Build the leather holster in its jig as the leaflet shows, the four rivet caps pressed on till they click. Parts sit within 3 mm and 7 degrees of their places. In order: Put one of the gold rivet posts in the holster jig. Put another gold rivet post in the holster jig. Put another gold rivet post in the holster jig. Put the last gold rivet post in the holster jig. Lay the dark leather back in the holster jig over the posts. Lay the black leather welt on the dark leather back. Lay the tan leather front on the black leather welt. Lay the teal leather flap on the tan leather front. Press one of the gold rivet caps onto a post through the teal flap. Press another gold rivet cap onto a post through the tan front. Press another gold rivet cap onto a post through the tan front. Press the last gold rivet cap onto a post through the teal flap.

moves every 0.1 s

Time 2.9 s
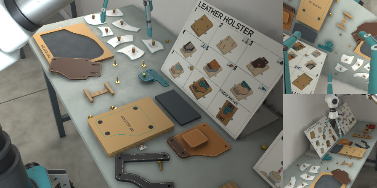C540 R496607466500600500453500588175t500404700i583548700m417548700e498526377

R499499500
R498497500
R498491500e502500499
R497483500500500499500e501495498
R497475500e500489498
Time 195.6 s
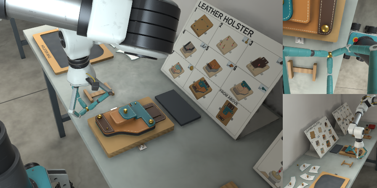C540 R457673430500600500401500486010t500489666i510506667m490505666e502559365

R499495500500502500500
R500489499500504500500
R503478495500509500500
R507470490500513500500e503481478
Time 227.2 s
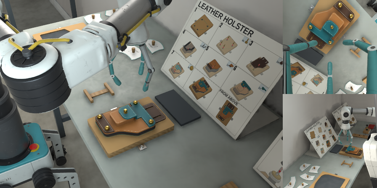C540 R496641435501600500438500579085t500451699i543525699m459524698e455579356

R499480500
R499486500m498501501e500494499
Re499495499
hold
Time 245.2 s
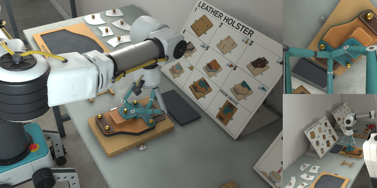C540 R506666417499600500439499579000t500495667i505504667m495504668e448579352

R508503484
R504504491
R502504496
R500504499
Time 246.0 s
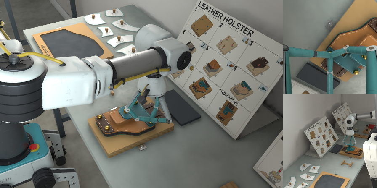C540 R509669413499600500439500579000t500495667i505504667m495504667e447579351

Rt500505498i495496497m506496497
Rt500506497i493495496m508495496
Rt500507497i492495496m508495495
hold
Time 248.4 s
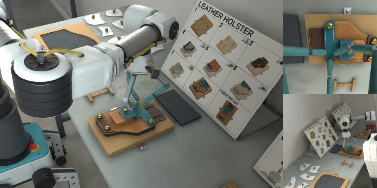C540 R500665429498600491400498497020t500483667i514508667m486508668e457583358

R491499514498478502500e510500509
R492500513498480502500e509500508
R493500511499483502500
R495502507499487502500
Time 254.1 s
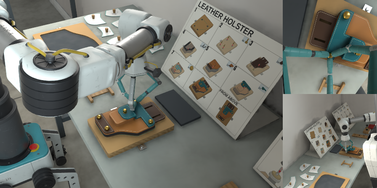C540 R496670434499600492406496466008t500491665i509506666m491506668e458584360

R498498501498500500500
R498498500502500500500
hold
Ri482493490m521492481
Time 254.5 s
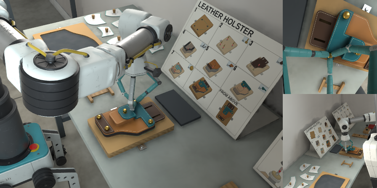C540 R496670434499600493406497466008t500491665i509506666m491506668e458584360

R499498501
hold
hold
R499498501499500500500t500506498m522492480
R500498502498500500500
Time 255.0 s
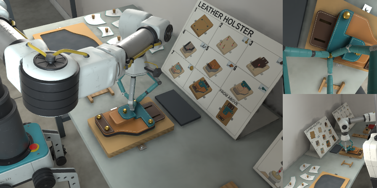C540 R496670434499600493406496466008t500492665i509506666m491506668e458584360

R500499502
R500500502
R499501501
Rt500505499m522492480
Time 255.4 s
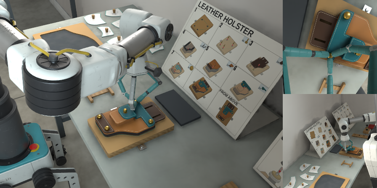C540 R497670434499600492406496466008t500492665i510506666m491506667e459585361

R498501501
Rt500504499i486494493m517494485
R498501501t500501500i495498499m506498496
Rt500499500i500500501m500500501
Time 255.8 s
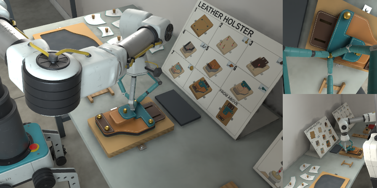C540 R497670434499600492406496466008t500491665i510506666m491506667e459585361

Ri501500500m499501500
Rt500498500i501501500m498501500
Rt500497500i502501500m498501500
Rt500497500i502501500m498501500
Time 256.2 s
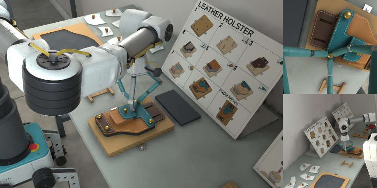C540 R497670434499600492406496466013t500488665i512507666m489507667e459585361

Ri501501500m498501500
R499500500i501501500
Rm498501501
Ri500500501m498501501
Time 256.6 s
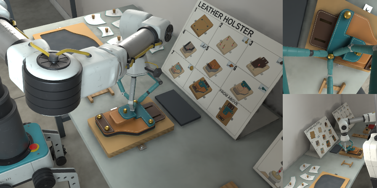C540 R497671434499600492406496466016t500487665i513508666m488508667e459585361

Ri499499500
hold
Rm498501502
hold
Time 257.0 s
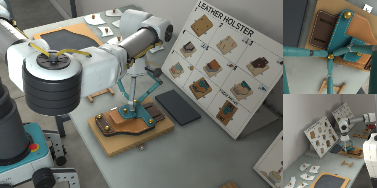C540 R497671434499600492406496466016t500487665i513508666m488508667e459585361

Rt500502503i497498501m503498501
hold
Rt500503502i501500501m500500501
Rt500504501
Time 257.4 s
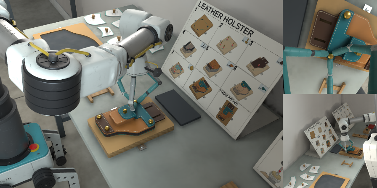C540 R497670434499600492406496466013t500490667i513507668m488508668e459585361

Rt500501500i498499499m502498499
Rt500501499i494497498m506496497
Rt500503497i491495496m509494495
Rt500504497
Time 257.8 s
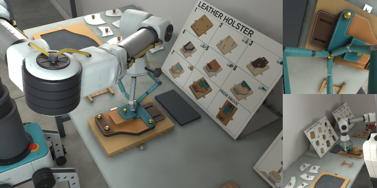C540 R497671434499600492406496466010t500491666i512506667m489506667e459585361

R498500500499500500500
R498500500498500500500i492497496
R499500501
R499500502497500500500
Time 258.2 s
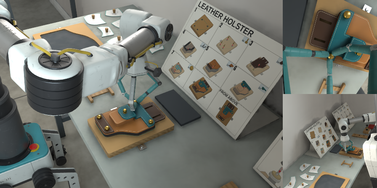C540 R497671434498599490406495466010t500491665i512506667m490506666e460585361

R499500501497500500500
R498501501
R498501499498500500500t500503499m507497498
hold
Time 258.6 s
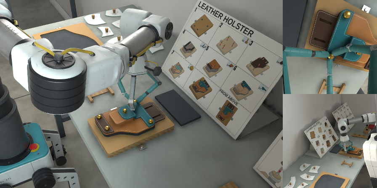C540 R497671434498599488406494466009t500491665i512506667m490505666e461586363

R499501498
hold
R500501499500500500500
hold
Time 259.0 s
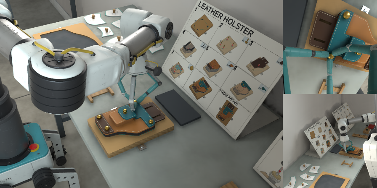C540 R497671434498599487406494466009t500491665i512506667m490506666e461586363

R499501501501500500500
hold
R498501500501500500500i491498495m507498498
hold
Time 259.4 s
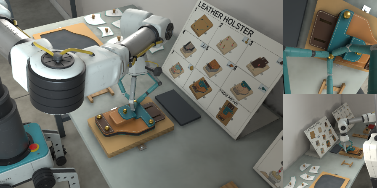C540 R497671434498599489406494466009t500491665i511506667m490506666e461586362

hold
hold
R498499500
R499498500499500500500
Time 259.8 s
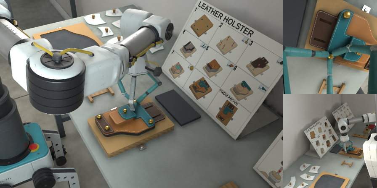C540 R497671434498599489406494466010t500491666i511506666m490506666e461586362

R500497500498500500500
R500498500497500500500
R500499500t500502499i493498497m507498498
R500500500498500500500t500501500i494498498m506498498
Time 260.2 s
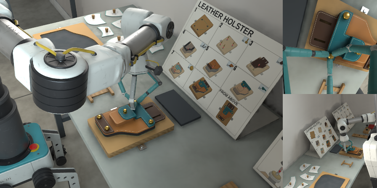C540 R497670433498599486406493466010t500491666i511506666m489506667e462586363

R500500500m505499498
R500501501m506498497
R500501500t500502499i493498497m507498497
Rt500503498i492497496m508497496
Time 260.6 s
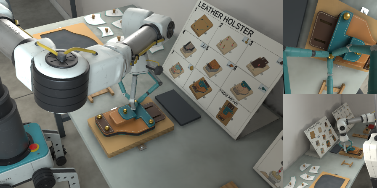C540 R497670433498599485406493466010t500491666i511506667m490506667e462586364

R498501499
R498502500m507497497
R498502500501500500500
R498501501
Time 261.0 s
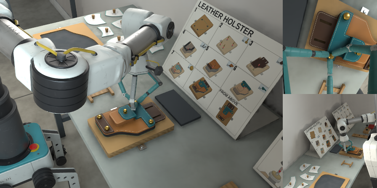C540 R497671433498599486406493466009t500492665i511506666m490506666e462586364

hold
R498502501501500500500
hold
hold
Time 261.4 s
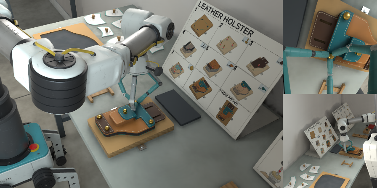C540 R497671433498599487406493466009t500492665i511506666m490506666e462586363

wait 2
R499500501
R499498501
R499497501
R499497501499500499500
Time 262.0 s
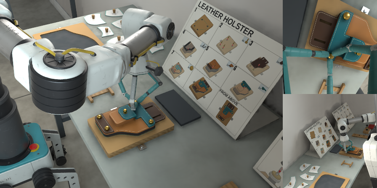C540 R497670434497599487406493466009t500491666i511506666m490506667e462586363

R499497501497500499500
R499497501494500498500t500501500i494499498m507498498
R498497501493500498500
R498498501493500498500m507498497
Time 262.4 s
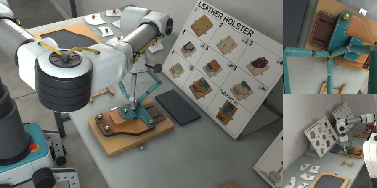C540 R497670433499598481406493466010t500491666i511506667m490506668e463587365

R498499500
R499500500
hold
R499500500
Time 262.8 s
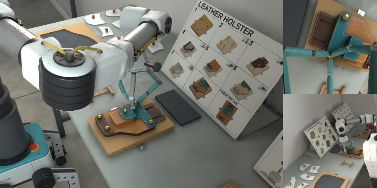C540 R497670433500598478406493466010t500491666i511506667m490506668e465587367

hold
R499500500
R499500500501500500500
hold
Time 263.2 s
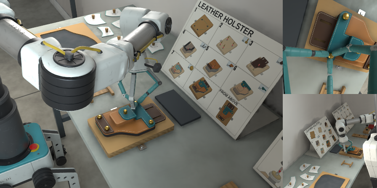C540 R497671433500598479406493466010t500491666i511506667m490506667e465587367

R498500501m506498497
hold
hold
Rt500502498
Rt500503498i493498497
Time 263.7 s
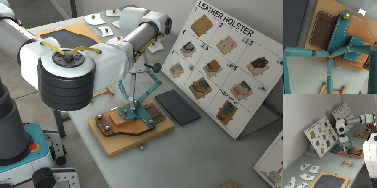C540 R497671433500598479406493466010t500491666i511506667m490506667e465587366

Rt500504498i492498497m507497497
Rt500502499i496499498m504499498
Rt500500501i500500501m501500500
Rt500498500i501500500m499500500
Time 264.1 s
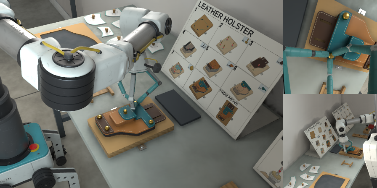C540 R497671433500598479406493466010t500491666i512507667m490506667e465587366

Rt500498500i501501500m498501500
R499500500t500497500i501501500m498501500
Rt500497500i502502500m497502500
Rt500497500
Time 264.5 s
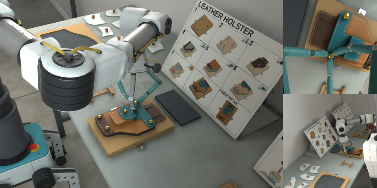C540 R497671433500598479406493466015t500488666i514507667m488507666e465587366

Rt500498500m497502501
R498498500500500501500i499500500
R498498499501500502500i499499500
R498497499503500502500m498501502
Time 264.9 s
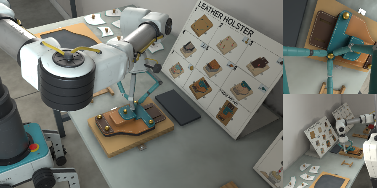C540 R497671433499598480406492466018t500486666i514508667m486508667e464587366

R498498499507500501500
R498498500509500500500
R498499500510500499500m501500500
R499500500508500499500
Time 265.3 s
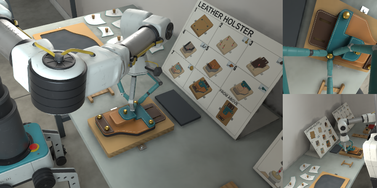C540 R496671433498599488406494466019t500486666i514508667m485509668e461586362

R499501500t500499500m501499499
R499502501
Rt500499501
Ri500501501
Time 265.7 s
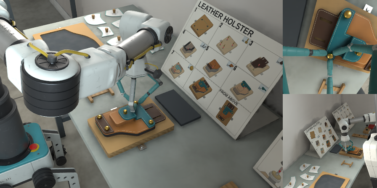C540 R497671434499600492406496465018t500485666i514507666m486508667e459585360

hold
Rt500504501i496499502m504498501
Ri496499501
Rt500505500
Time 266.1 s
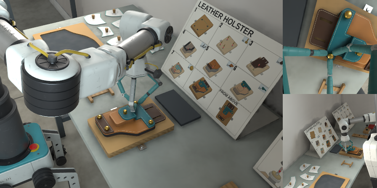C540 R497671434499600492406496465014t500487668i512506668m489507667e459585360

Rt500503498i496499498m503498499
Rt500511493i487493492m512493493
Rt500517487i480489485m519488486
R498500499501500500500t500520486i478487484m521487484
R497500499503500499500t500519487m521489486
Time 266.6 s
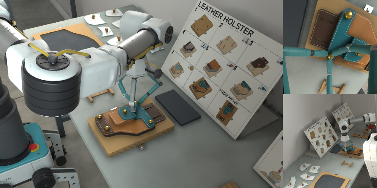C540 R497671434499600492406496465010t500488667i511505666m490504665e459585361

R497499499505500499500i479488486
R497498499507501499500
R497498499508501499500i478490486m520491487
R496498498508501499500t500514493i481494491m518492490
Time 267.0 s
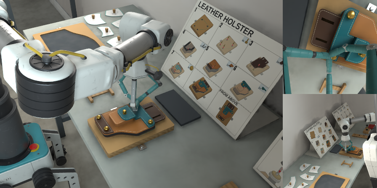C540 R497671434500600498406499465000t500495662i507499662m495501663e456584358

R496498498507500499500
R496498499504500499500i481494490
Rt500515491i480494489m519491488
hold
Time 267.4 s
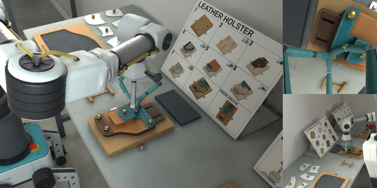C540 R498671435501600503406502465000t500495664i506499664m495501664e454583356

R499498500i479493488
Rt500516490
R498499500t500515490i480494488
Rm518491487
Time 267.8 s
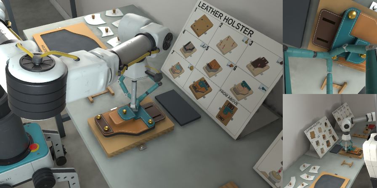C540 R498671435501600504406502465000t500496664i506499664m496501664e454583356

Rt500514490i480494488m518492488
Rt500513490i481495489m517493488
R497498499t500494503i502507504m497504504
R497496499t500492503i504508505m495506504
R497493499t500487502i509511504m490509503
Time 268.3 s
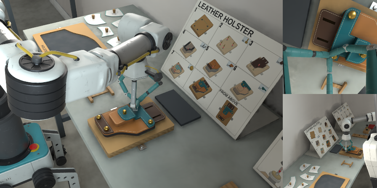C540 R498670435501600504406502465003t500491666i507500666m493503667e454582356

R497490499t500489501i511512503m489509501
R497489499500502500500i510511502m491507500
R498489500499505500500t500498501i504504501m496502500
R499490501499510500500i499499500m501499500
